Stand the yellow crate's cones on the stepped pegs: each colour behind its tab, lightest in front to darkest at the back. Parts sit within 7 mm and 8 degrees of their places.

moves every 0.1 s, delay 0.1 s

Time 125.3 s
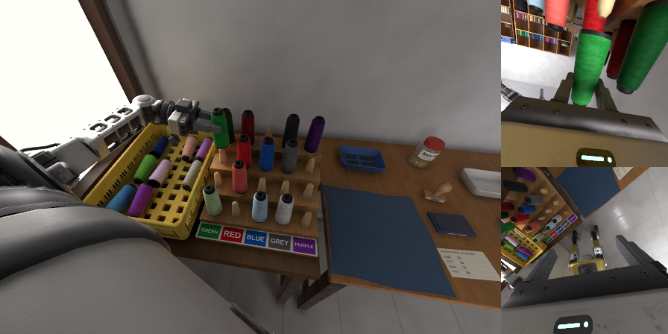C548 R567507293500600500583500445110e582467224 L482583363598513485515500599040e408569302 E534548

L499521500
L500528500
L500529500
L500527500
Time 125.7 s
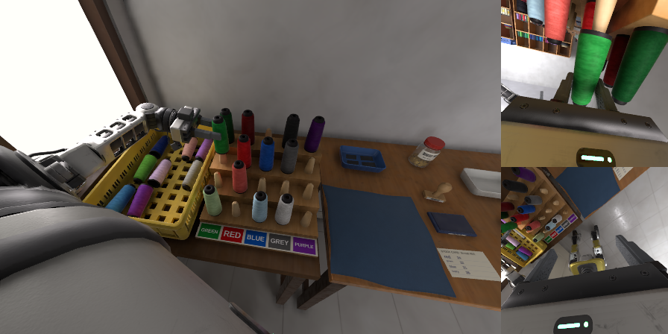C548 R567507293500600500583500445110e582467224 L482590363598513485515500599040e411572302 E534548

L500523500
L500516500
L500511500500500500513
L500506500
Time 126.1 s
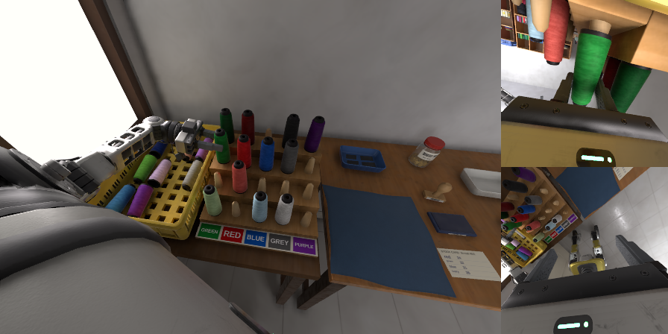C548 R567507293500600500583500445110e582467224 L482600363598513485515500599040e415576302 E534548

hold
hold
hold
hold
